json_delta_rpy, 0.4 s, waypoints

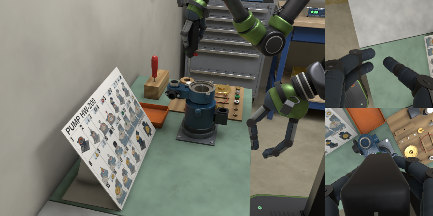R 564 -55 357, 12 -9 -99, -55 -83 1, 36, tips 0 -26 145, 12 27 146, -12 27 146. L 400 457 293, 34 25 -91, 87 -45 20, 13, tips 0 15 145, 12 -14 147, -12 -15 147. Base. Camera 590 1042 740, 5 -85 -52, -100 -7 2

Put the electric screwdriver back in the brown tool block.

{"right": {"position": {"x": 57.4, "y": -150.3, "z": -44.8}, "rotation": {"roll": 0.2, "pitch": -0.3, "yaw": 9.5}, "grip": 0.17, "thumb": {"thumb_x": 0.0, "thumb_y": 21.9, "thumb_z": -7.4}, "index": {"index_x": 0.0, "index_y": -18.9, "index_z": -5.7}, "middle": {"middle_x": 0.0, "middle_y": -19.0, "middle_z": -5.0}}, "left": {"position": {"x": -0.3, "y": -0.1, "z": -0.1}, "thumb": {"thumb_x": 0.0, "thumb_y": -0.7, "thumb_z": -0.7}, "index": {"index_x": 0.0, "index_y": -0.2, "index_z": 0.1}, "middle": {"middle_x": 0.0, "middle_y": -0.4, "middle_z": -0.1}}, "base": {"forward": -0.1, "left": 0.1, "turn_left": 0.0}}
